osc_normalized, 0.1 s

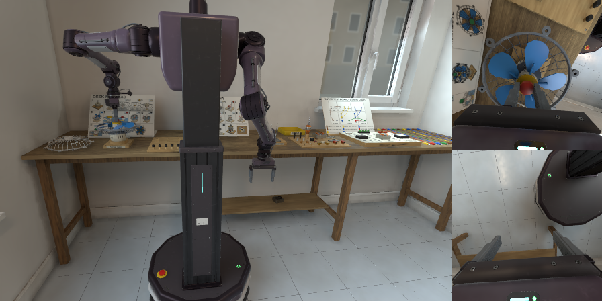R 119 -336 642, 0 0 -100, 0 100 0, 110. L 445 463 910, 0 0 -100, -97 -25 0, 29. Base. Camera -987 46 1184, 94 -15 -31, -15 -99 3

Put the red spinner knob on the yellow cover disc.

[0.000, 0.000, 0.000, 0.000, 0.000, 0.000, -1.00, 0.000, 0.000, 0.000, 0.000, 0.000, -0.042, 0.20, 0.000, 0.000, 0.000]
